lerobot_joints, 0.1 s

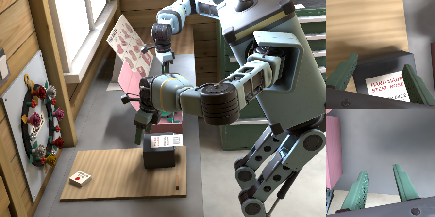R joints 120 51 -102 120 89 -81 50, 426 -217 122, 0 0 -100, 33 -94 0, 40. L joints 122 63 -105 119 79 -67 36, 487 282 124, 27 -12 -96, -37 -93 1, 71. Torso joints 425. Base. Camera 297 1536 920, 8 -87 -48, -100 -4 -8
{"right_j1.pos": 120.2, "right_j2.pos": 50.8, "right_j3.pos": -101.9, "right_j4.pos": 120.4, "right_j5.pos": 89.2, "right_j6.pos": -81.5, "right_j7.pos": 50.1, "right_grip.pos": 36, "left_j1.pos": 122.0, "left_j2.pos": 63.3, "left_j3.pos": -105.3, "left_j4.pos": 118.6, "left_j5.pos": 79.2, "left_j6.pos": -66.6, "left_j7.pos": 36.0, "left_grip.pos": 65, "t1.pos": 424.8, "forward.pos": 0.0, "left.pos": 0.0, "turn_left.pos": 0.0}

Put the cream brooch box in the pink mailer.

{"right_j1.pos": 120.2, "right_j2.pos": 50.8, "right_j3.pos": -101.9, "right_j4.pos": 120.4, "right_j5.pos": 89.2, "right_j6.pos": -81.5, "right_j7.pos": 50.1, "right_grip.pos": 36, "left_j1.pos": 121.5, "left_j2.pos": 61.6, "left_j3.pos": -105.1, "left_j4.pos": 106.2, "left_j5.pos": 84.1, "left_j6.pos": -63.0, "left_j7.pos": 21.1, "left_grip.pos": 65, "t1.pos": 424.9, "forward.pos": 0.0, "left.pos": 0.2, "turn_left.pos": 0.0}
